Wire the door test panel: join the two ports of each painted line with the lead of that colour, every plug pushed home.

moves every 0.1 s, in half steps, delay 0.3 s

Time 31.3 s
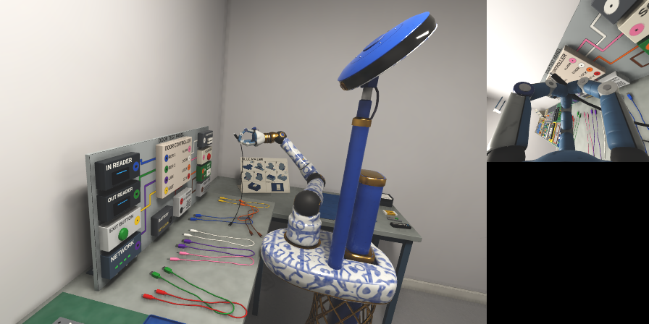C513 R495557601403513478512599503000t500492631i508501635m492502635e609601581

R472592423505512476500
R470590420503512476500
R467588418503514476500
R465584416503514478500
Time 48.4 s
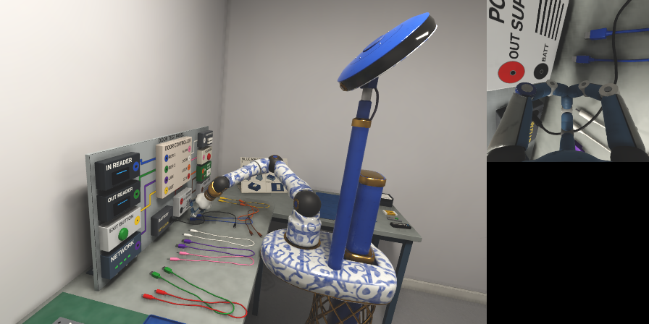C513 R443644559444577531567564463000t500493633i505505633m492503634e546578581

hold
R502498500
R502496500t500500498i500499498m502500497
R504492498t500493499i506502499m496503499
R508488496t500487499i512506499m490507499
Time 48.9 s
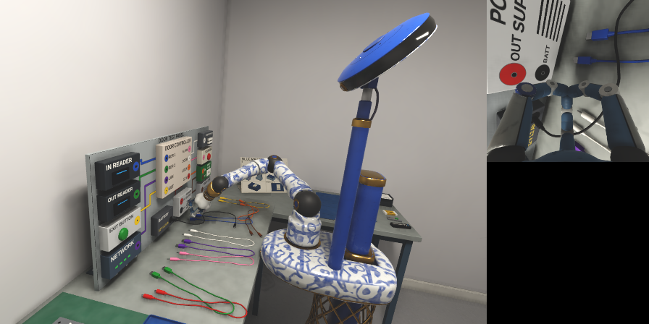C513 R443644559444577531567564463000t500493633i505505633m492503634e545578581

R516480491t500487500i512506500m490507500
R527470486500496500500t500492500
R551466487500482498500i504502501e563478513
R576468490498464498500m499501500e603482518
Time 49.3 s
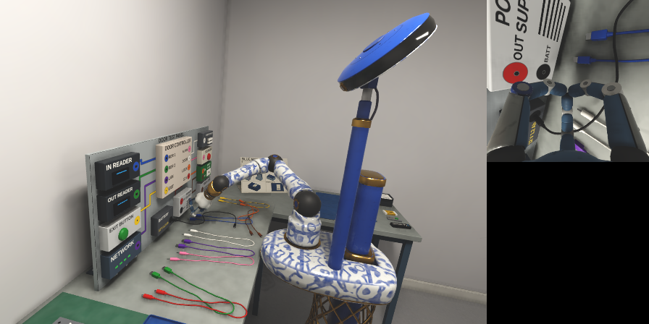C513 R444642558444576531567564463014t500484632i511508632m487507632e547576581

R586476497498450496500t500501500e631488517
R582480503498440494500i500499500m501500500e637500510
R575482508498436494500
R571484512498436496500
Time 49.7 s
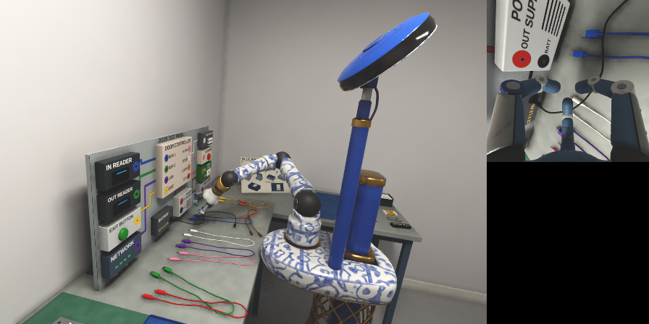C513 R457636555440577521573564475026t500479632i517511633m482510633e566571584

R567488516498438496500t500501500i499499500e592554503
R563492519498438496500
R561496519498436496500
R561498519500434498500
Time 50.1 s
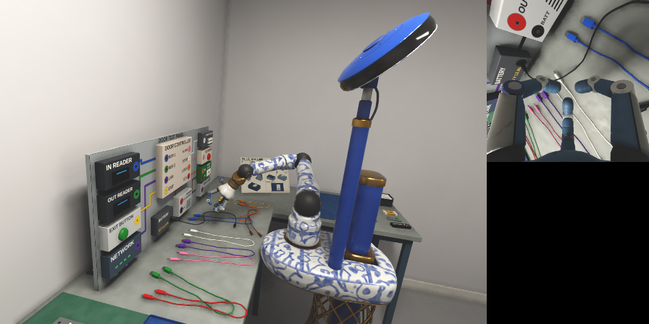C513 R473633556440580493579560511024t500480632i517510633m483510633e590577584

R561502521500436498500
R561506523500436496500
R561512525502436496500e494542504
R560520529504436496500e482538507
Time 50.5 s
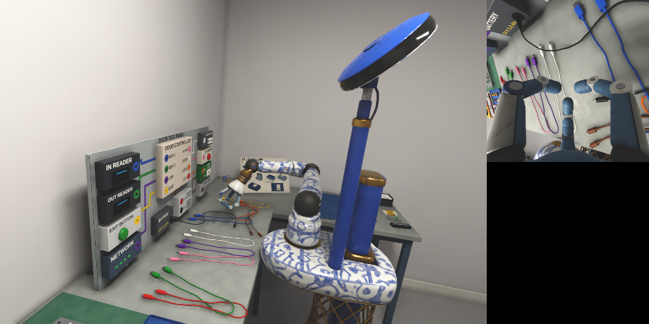C513 R487632560452581468567558546023t500481632i517509633m483510633e598591585

R554532531504436496500e476532509
R544544536504438496500
R516554535504444498500
R488552531504452498500
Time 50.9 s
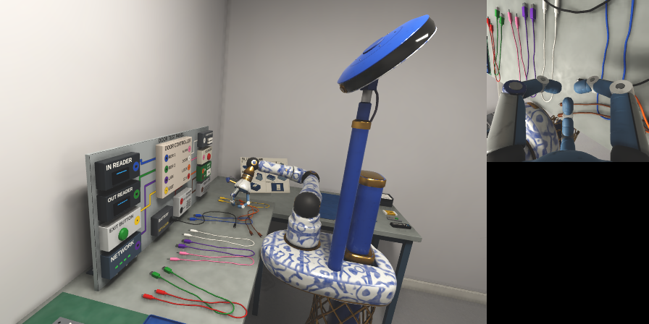C513 R501635565473583452540555573023t500481632i517509633m483510633e596599586

R473540522502470498500
R475524511502488498500
R486510505
hold
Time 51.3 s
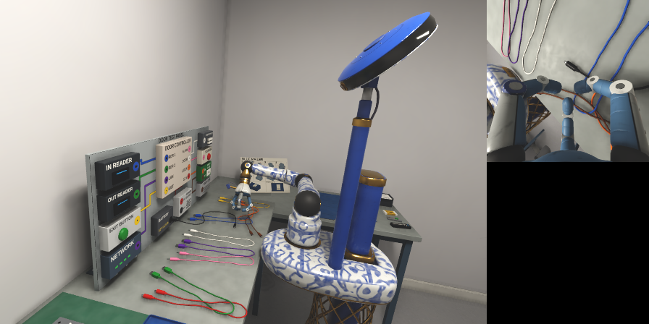C513 R503645572493585447511553584023t500481632i517509633m483510633e585603588

R498500500
hold
hold
hold
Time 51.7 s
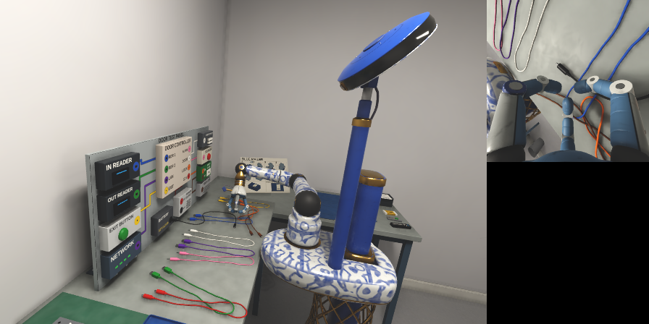C513 R500647573495585448509553585023t500481632i517509633m483510633e582603588

R499510490
R499522480
R500534470
R500540464
R500540470498500502500
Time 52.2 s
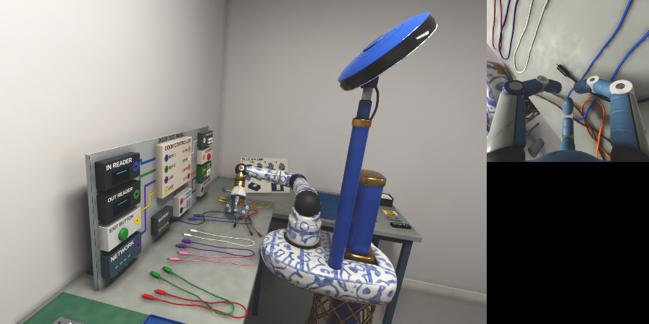C513 R500649572495585448509553585023t500481632i517509633m483510633e582603588

R499534482e508530496
R500524492
R500516498
R500508498
